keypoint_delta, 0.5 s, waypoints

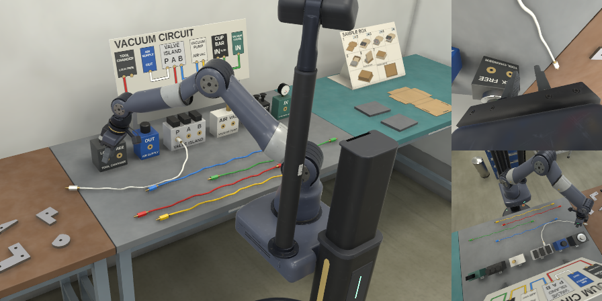R -376 904 1438, -34 94 9, -25 0 -97, 34. Base. Camera 1867, 2 52 86, 100 -4 0

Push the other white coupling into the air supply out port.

R392536446480499478509499475 B500500500
